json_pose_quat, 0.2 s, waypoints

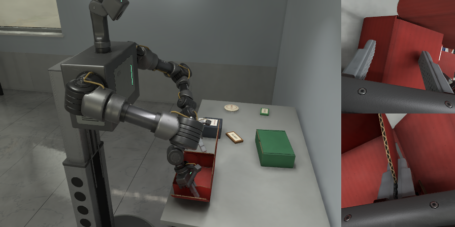R 458 -105 23, 48 -10 -87, -21 -98 0, 2. L 463 120 98, 50 -62 -60, 0 -70 72, 64. Base. Camera 566 -1096 935, -19 87 -46, 98 21 -2
{"right": {"position": [0.458, -0.105, 0.023], "rotation": [0.028, 0.962, -0.102, 0.250], "gripper": 0.002}, "left": {"position": [0.463, 0.120, 0.098], "rotation": [0.377, 0.889, 0.101, 0.239], "gripper": 0.064}, "base": [0.000, 0.000, 0.000]}

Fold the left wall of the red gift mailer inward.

{"right": {"position": [0.458, -0.105, 0.020], "rotation": [0.027, 0.960, -0.102, 0.261], "gripper": 0.000}, "left": {"position": [0.462, 0.109, 0.078], "rotation": [0.336, 0.907, 0.086, 0.241]}}
